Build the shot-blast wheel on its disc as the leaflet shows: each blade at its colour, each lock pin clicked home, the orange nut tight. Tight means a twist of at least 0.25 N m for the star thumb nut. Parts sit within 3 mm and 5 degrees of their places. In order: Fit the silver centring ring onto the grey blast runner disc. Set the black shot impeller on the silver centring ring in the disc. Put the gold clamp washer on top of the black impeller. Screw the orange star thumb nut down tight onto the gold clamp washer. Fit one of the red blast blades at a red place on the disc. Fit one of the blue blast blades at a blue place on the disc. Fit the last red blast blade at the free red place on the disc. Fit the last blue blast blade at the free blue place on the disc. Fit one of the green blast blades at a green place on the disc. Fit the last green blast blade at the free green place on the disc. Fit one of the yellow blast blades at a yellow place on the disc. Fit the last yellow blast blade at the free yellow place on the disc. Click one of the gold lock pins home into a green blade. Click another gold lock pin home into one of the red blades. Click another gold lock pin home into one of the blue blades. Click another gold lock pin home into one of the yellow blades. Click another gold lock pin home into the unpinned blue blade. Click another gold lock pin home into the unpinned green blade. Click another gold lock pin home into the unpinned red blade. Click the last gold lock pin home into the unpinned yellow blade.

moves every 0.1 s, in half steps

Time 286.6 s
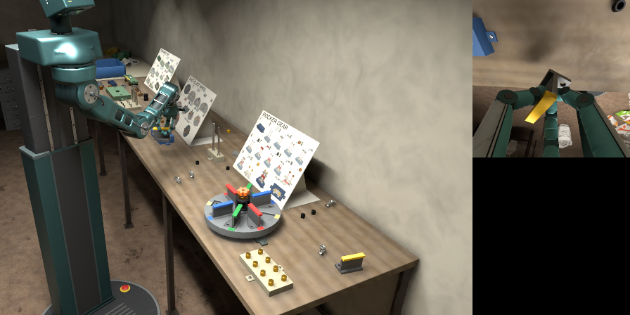C525 R421677705480598501495500400002t500485651i505503651m494503649e405643630

R558436416497500510500t500523486i476484479m521487483
R561454413496500508500i476484479m521486483
R556468421498500507500i476484479m521486483
R543480437498502505500i476484479m520486483
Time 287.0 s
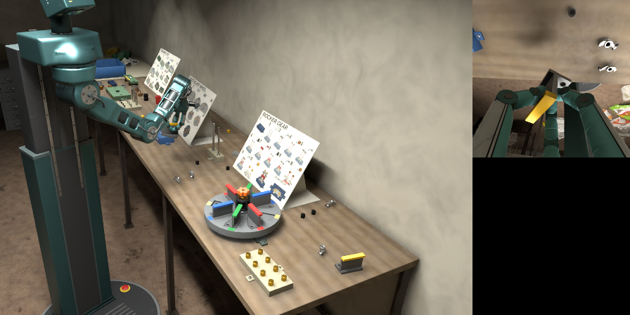C525 R434666687475597500495499400002t500485651i505503651m494503649e415645623

R530488455i476483480m520486484
R516494475i477483480m520486484
Ri477483480m520486484
Ri477483480m520486483
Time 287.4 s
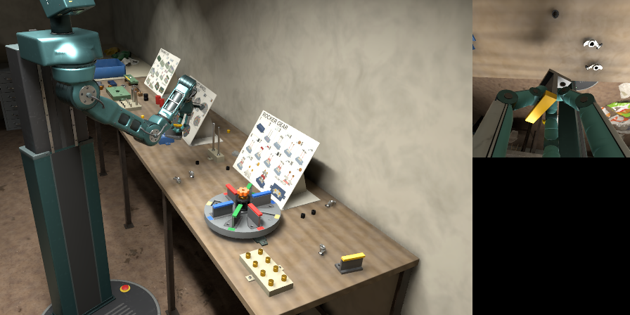C525 R438665681474596499494498400002t500485651i505503651m494503650e418645621

R500496500501500502500i477483480m520486483
Ri477483480m520485483
Ri477483480m520485483
Ri477482480m520485483
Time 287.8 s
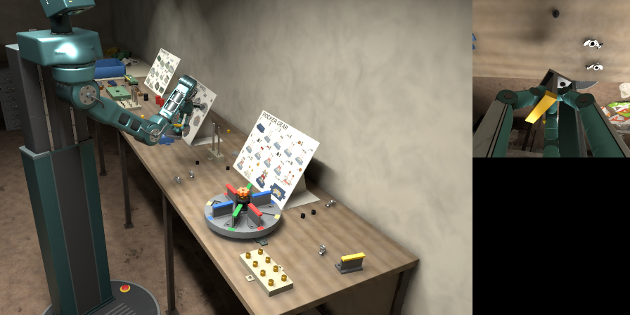C525 R438665681473596500494498400002t500485651i505503651m494503650e418645621

Rt500524486i478482480m520485484 B505500499
Ri478482480m520485484 B514500497
Ri478482480m519485483 B524500494
Ri478482480m519485483 B533500491
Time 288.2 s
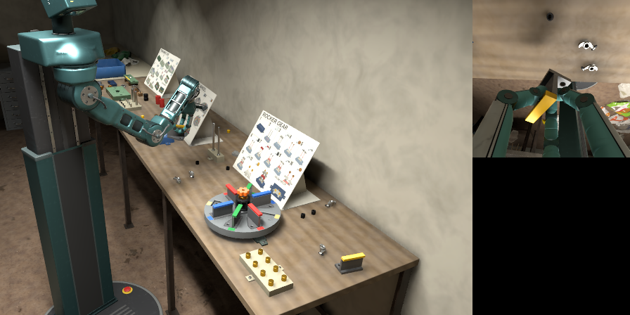C525 R442665678473596499493498400002t500485651i505503651m494503650e422645616

Ri478482480m519485483 B541500489
Ri478482481m519485484 B549499487
Ri478482481m519485484 B556499485
Ri478482481m519485484 B561499485
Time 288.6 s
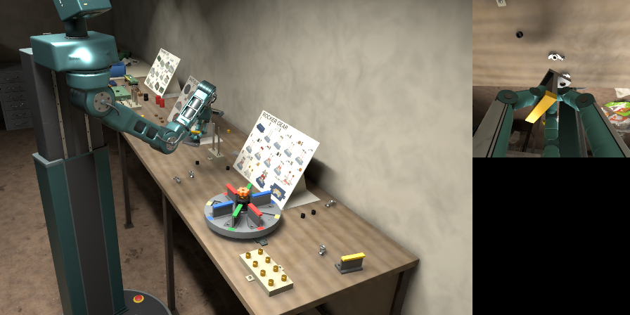C525 R462665660473596501489498401002t500485651i505503651m494503650e439645600

Ri478481481m519485484 B564499484
Ri479481481m519485484 B567499483
Ri479481480m519485484 B567499483
Ri479481480m518485484 B567499483
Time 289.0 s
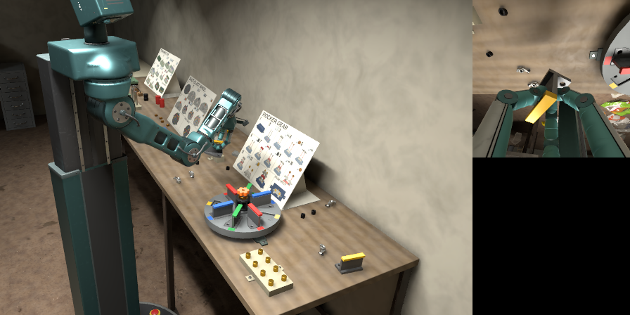C525 R488665635473596502484498401002t500485651i505503651m494503650e462645577

Ri479481480m518485484 B565499483
Rt500524485i479481480m518485484 B562499484
Ri479481480m518485484 B557499486
Ri479481480m518485484 B551499488
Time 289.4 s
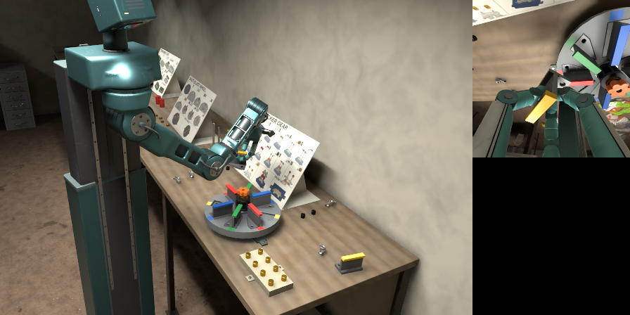C525 R511665610473596504479498402002t500485651i505503651m494503650e482645553

Ri479481480m518485484 B543499489
Ri480481481m518485485 B535500492
Ri480481481m518485485 B526500495
Ri480481481m517485485 B517500495
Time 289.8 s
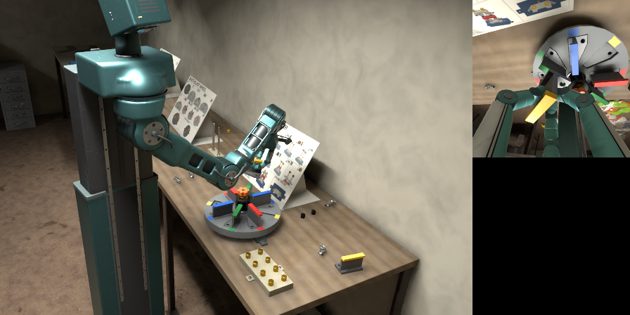C525 R524665595473596505477498403002t500485651i505503651m494503650e493645539

Ri480481481m517484485
Ri480481481m517484485
Ri480481481m517484485
Ri480481481m517484485
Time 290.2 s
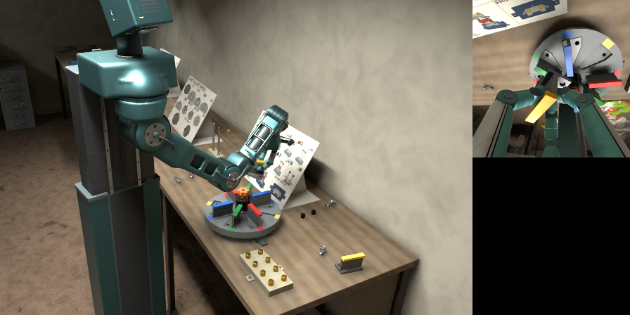C525 R525665594473596504476498403002t500485651i505503651m494503650e494645538

Ri480480481m517484485
Ri480480481m517484485
Ri480480481m517484485
Ri481480482m516484486
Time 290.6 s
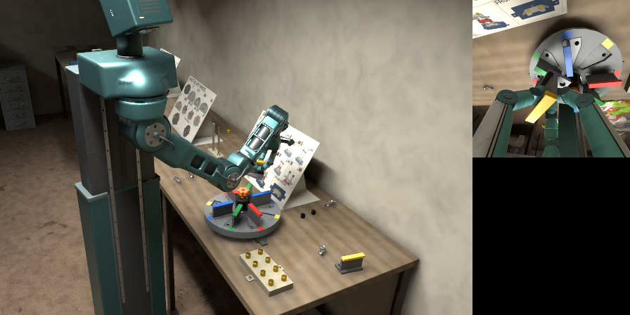C525 R525665593473596504476498403002t500485651i505503651m494503650e494645538

Rt500525485i481480482m516484486
Ri481480482m516484486
R500498496i481480482m516484486
R513504478500502500500i481480482m516484486
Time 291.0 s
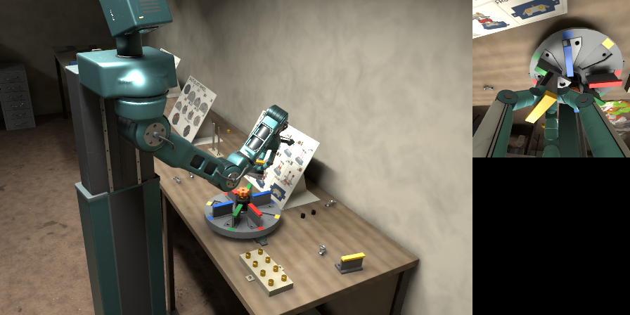C525 R525665593474596504476498403002t500485651i505503651m494504650e494645538

R526512456499504498500i481480482m516484486
R538518430499506496500i481480482m516484486
R543522409499508496500i481480482m516484486
R531536405i481480482m516484486
